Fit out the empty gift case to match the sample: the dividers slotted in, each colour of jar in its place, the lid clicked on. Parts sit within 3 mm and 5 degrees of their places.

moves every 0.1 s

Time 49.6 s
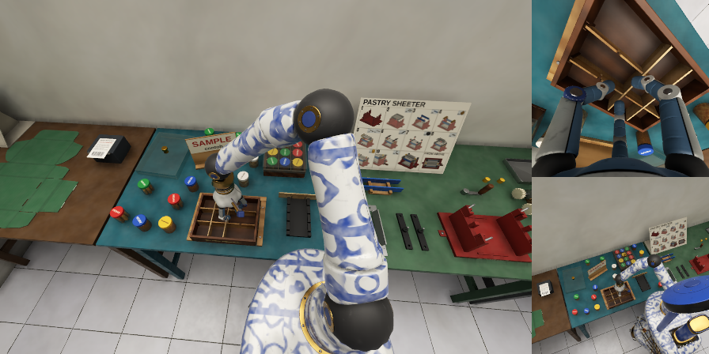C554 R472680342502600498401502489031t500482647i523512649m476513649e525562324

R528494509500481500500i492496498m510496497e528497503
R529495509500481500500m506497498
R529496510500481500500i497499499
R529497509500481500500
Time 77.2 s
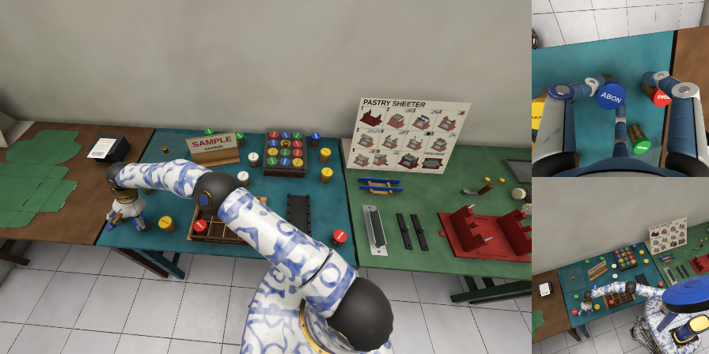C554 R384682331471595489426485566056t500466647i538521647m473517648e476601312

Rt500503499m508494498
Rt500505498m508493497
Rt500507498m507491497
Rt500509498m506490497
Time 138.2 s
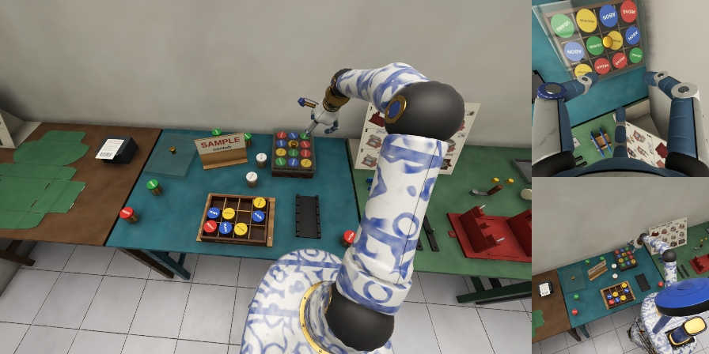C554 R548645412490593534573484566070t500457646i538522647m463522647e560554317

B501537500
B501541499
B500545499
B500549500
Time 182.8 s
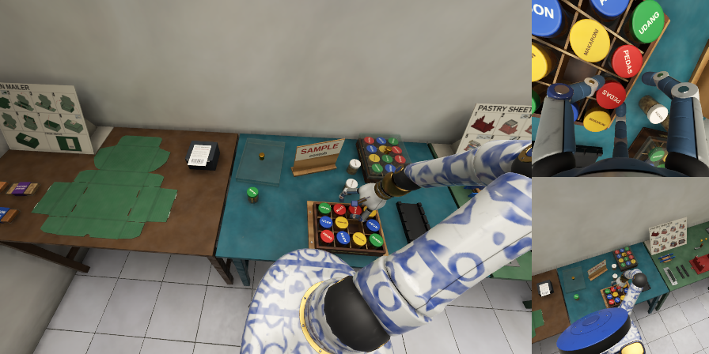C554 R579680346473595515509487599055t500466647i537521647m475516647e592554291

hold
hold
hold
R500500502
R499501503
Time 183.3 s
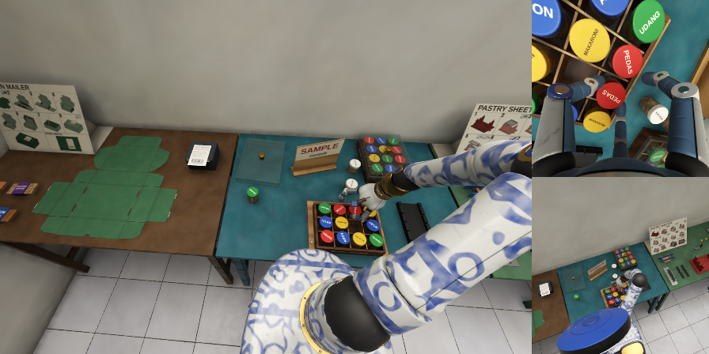C554 R579680346473595515509487599055t500466647i537521647m475516647e592554291

hold
hold
R501500500
hold
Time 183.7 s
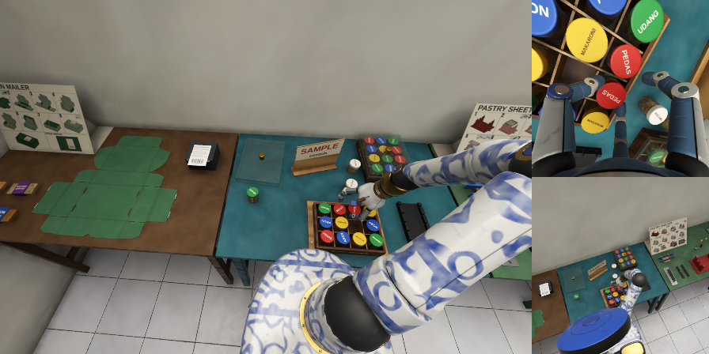C554 R579681347473595515509487599055t500466647i537521647m475516647e592554291

R500500500
hold
Rt500489500i510506500m494504500
hold
Rt500489500i510506500
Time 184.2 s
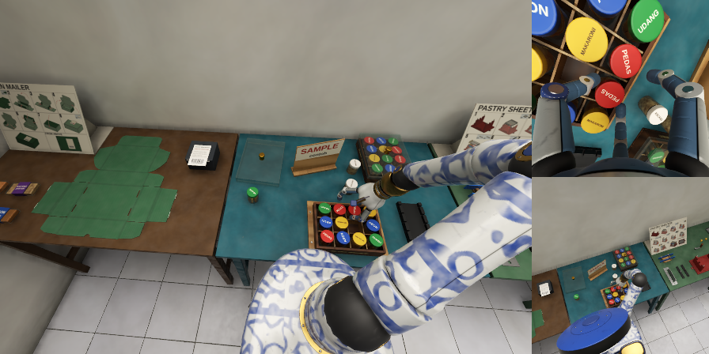C554 R579681347473595515509487599070t500458647i545526647m470518647e592555291

Rt500491500i510506500m494504500
Rt500497500i510506499m493503500
Rt500501500i510506499
Ri510506498
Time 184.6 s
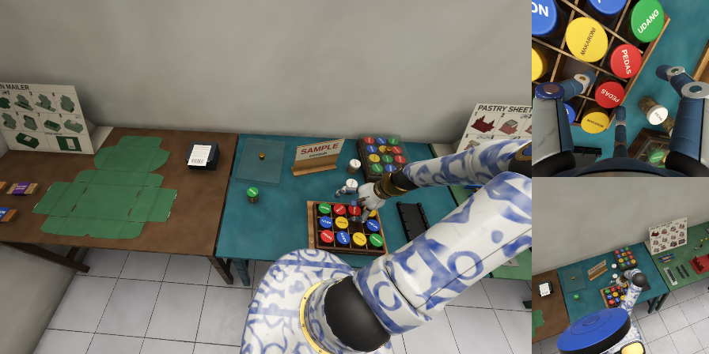C554 R579681347473595515509487599085t500454647i556532646m464521647e592555291

Rt500502500i510506498
Ri510506497
Ri510506497
Ri510506497
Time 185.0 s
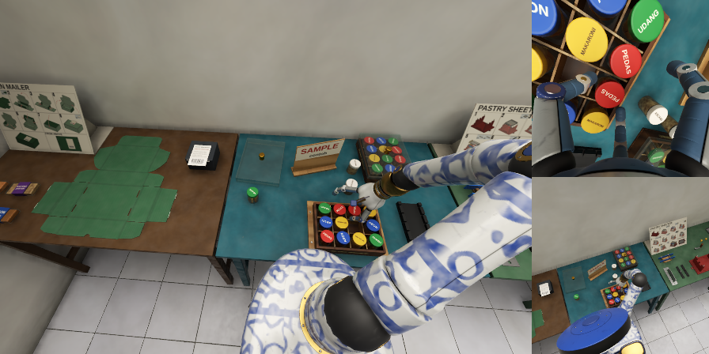C554 R579681347473595515509487599094t500455647i567539643m463522647e592555291

Ri510505496
Ri510505496
R499495500i509505495
R499486501i508505495
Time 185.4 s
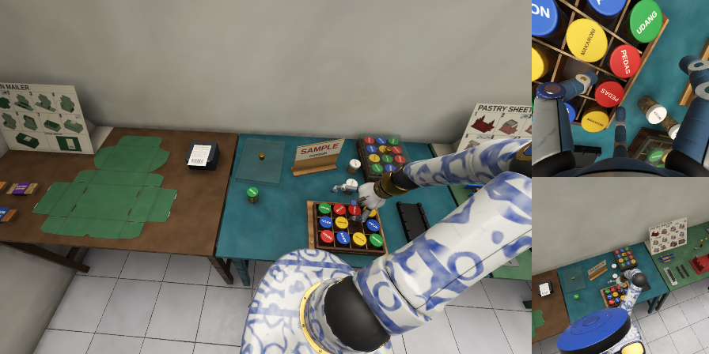C554 R578679347473595515509487599103t500455647i578545639m463522647e592554291

R489481503500501499500i507504496
R472484506499501498500
R458489509498502497500i503502499
R451492512498503497500i503502499
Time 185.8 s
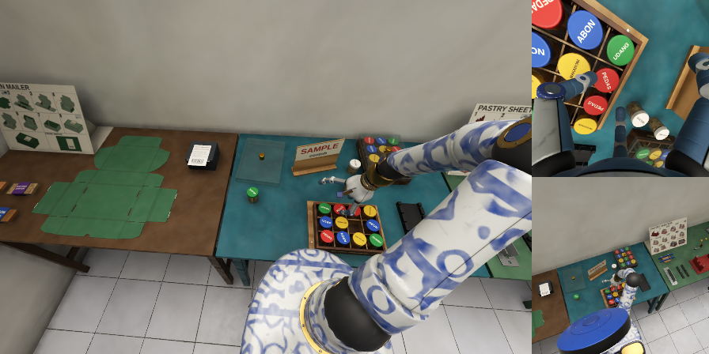C554 R565673349477596514511489599107t500455647i584549636m463522647e582548293

R449494512497504496500i503502499
R448496512497504496500i503502498m500500499
R447497512497503496500i504502498
R448498512497503496500t500501500i504502498
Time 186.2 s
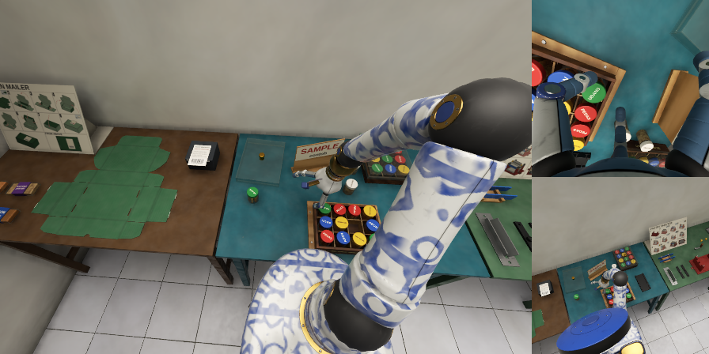C554 R543672354484598510516492598110t500455647i589551634m463521646e563544301

R448499512497504496500i503502498
R448499512497504496500i503502497
R448500512497503496500i504502497
R448500512498503497500i503502498
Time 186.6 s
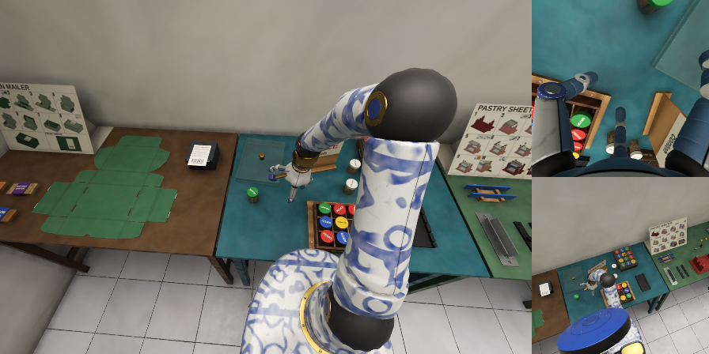C554 R521671359491599506521496598113t500456647i592553631m463522646e545545308

R448501512498504497500t500501499
R448502511497504496500i503502497e466512514
R450502511497504496500i503502497
R454503511497503497500i503502497
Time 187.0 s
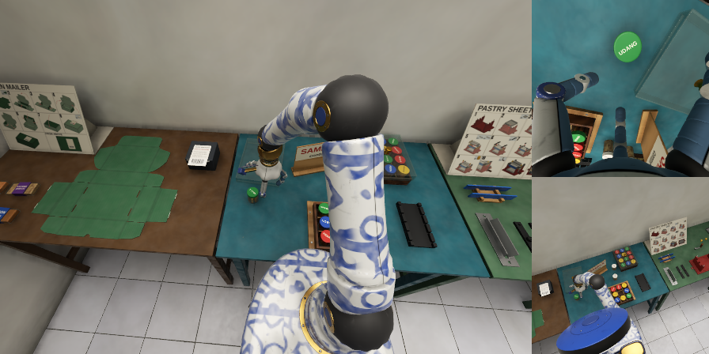C554 R499672364497600502527499596114t500457646i595555629m463522646e530550314

R459504509498503498500
R466504507499502498500i502501498
R475504506499501499500
R483505504
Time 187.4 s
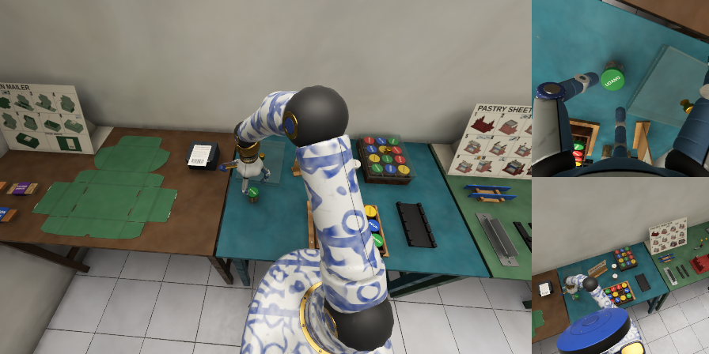C554 R486675367500600499530501596115t500457646i597556628m463522646e520556318

R490505502t500501500
hold
hold
hold
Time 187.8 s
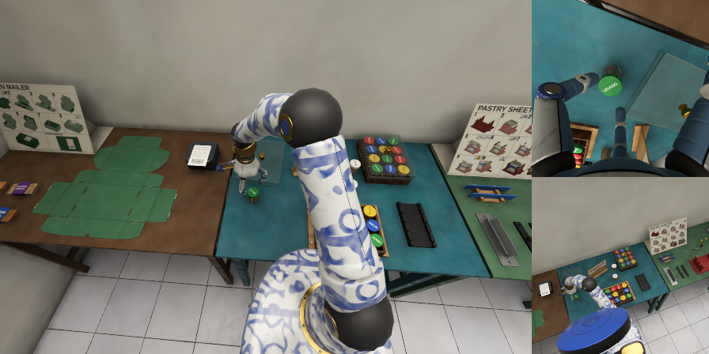C554 R484675367499600499530501596115t500458646i597556628m463522646e518558318

hold
hold
R501506498500501499500
R502513496
R501516497501500500500
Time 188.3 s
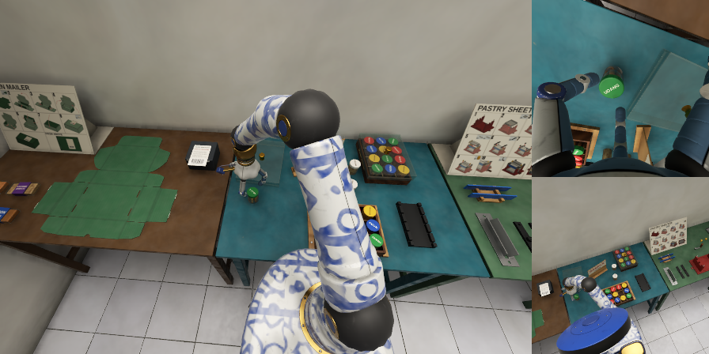C554 R485678366500600499530501595115t500458646i597556628m463522646e517559319

R500515499
R500512499
R500509500
R500505500
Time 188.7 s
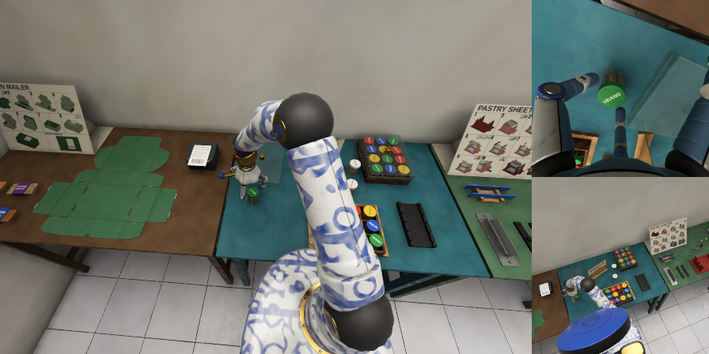C554 R485684366500600500530500595115t500458646i597556628m463522646e516562321

hold
hold
hold
Rt500511500m505497501
hold
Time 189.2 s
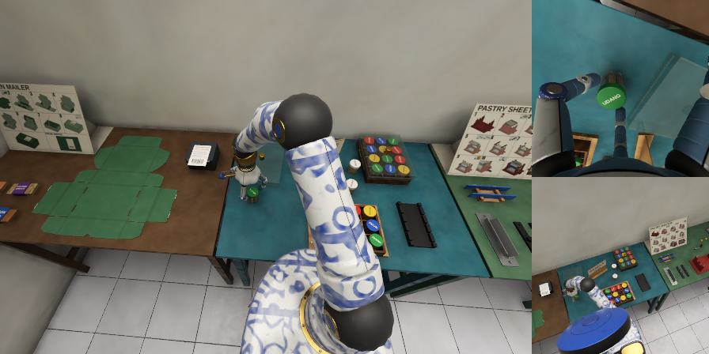C554 R485684366500600500530500595110t500463646i597556628m465521647e516562321

Rt500511500m505497501
Rm506496500
Rm507496500
Rt500502499m507496499
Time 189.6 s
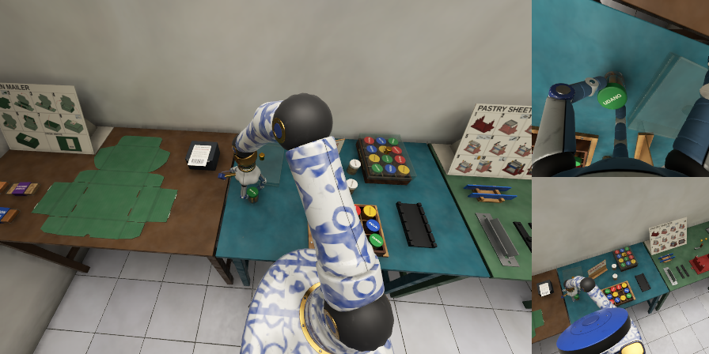C554 R485684366500600500530500595102t500469646i597556628m470518648e516562321

Rt500503498m507495499
Rm506494498
Rt500504498
hold
Rt500505499
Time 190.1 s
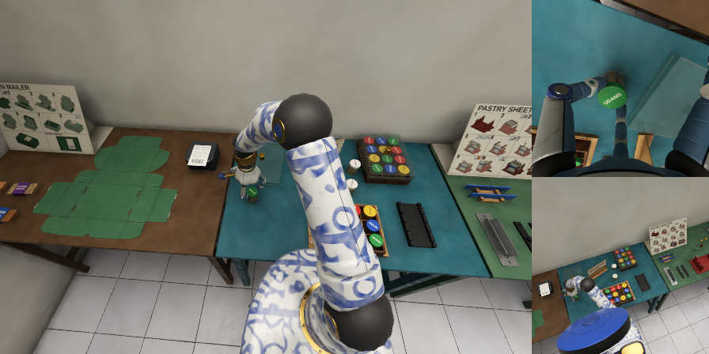C554 R485684366500600500530500595101t500469645i597556628m472518647e516562321

hold
R500498500
R502489499
R507480498
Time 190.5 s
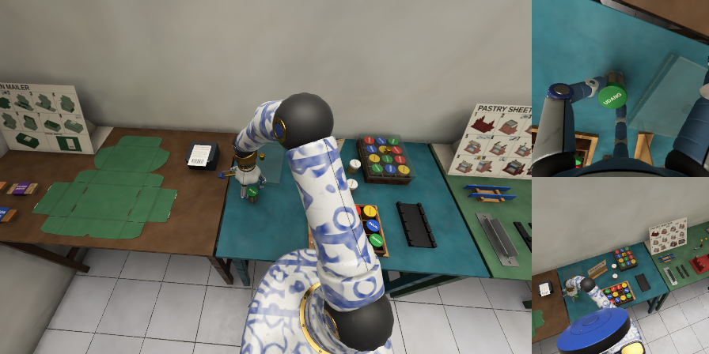C554 R485682366500600500530500595101t500469645i597556628m472518647e516561320

R519474493
R531474488
R541477485
R546481483499501500500
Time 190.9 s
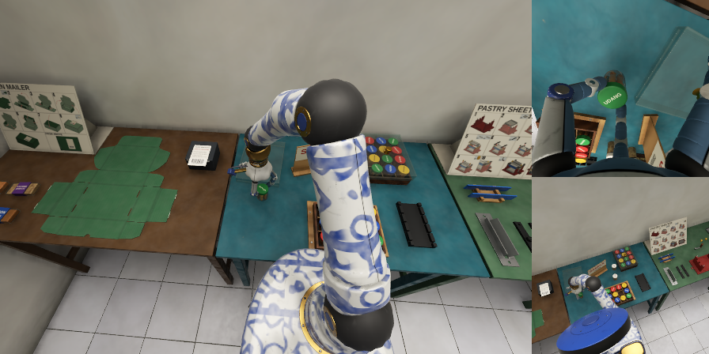C554 R497672362499600501530499595101t500469645i597556628m472518647e525550313

R549485483
R550488482
R550490482
R550492482
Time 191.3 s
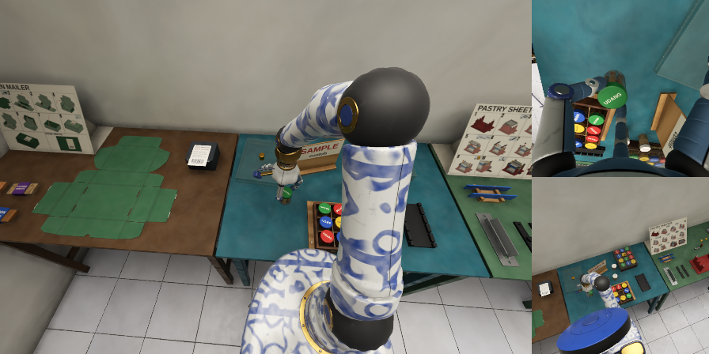C554 R518666354499600501531500595101t500469645i597556628m472518647e536542304

R551493481
R551494481499501499500
R551495481
R550496481
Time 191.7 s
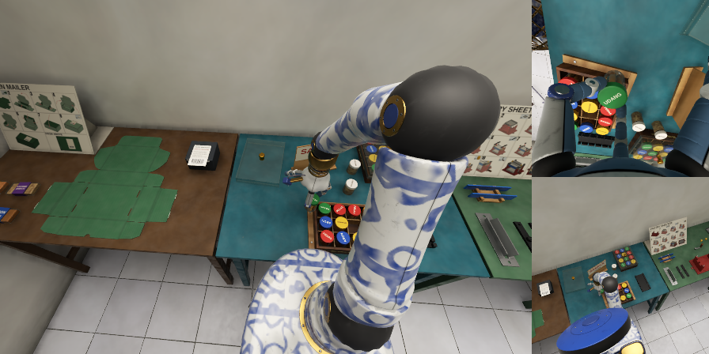C554 R541664346499600500532500595101t500469645i597556628m472518647e545538296

R550496481
R551497482
R548499483
R544501483
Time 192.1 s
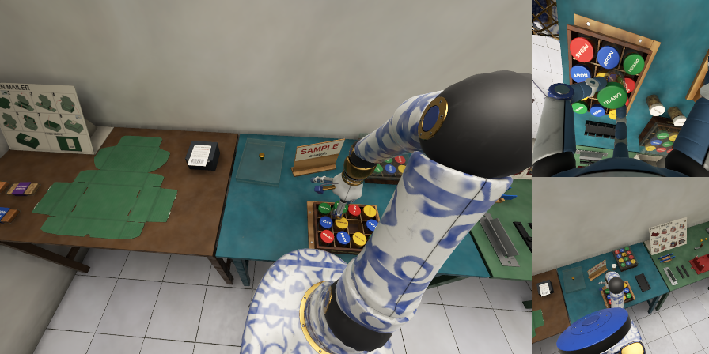C554 R562663338499600500532500595101t500469645i597556628m472518647e552536290

R538501486500501499500
R531502489
R521504492
R514505495
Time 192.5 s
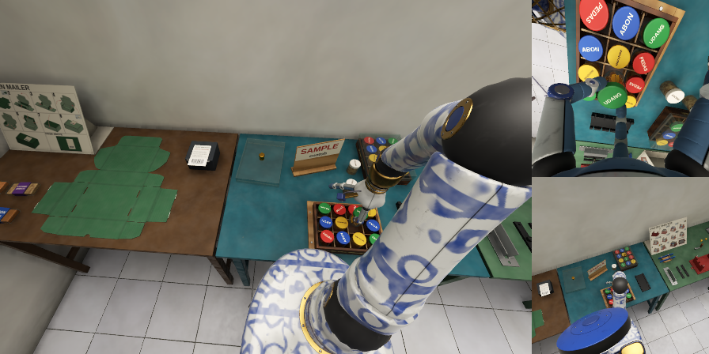C554 R575664333499600501533500595101t500469645i597556628m472518647e557536289

R507503497
hold
hold
hold
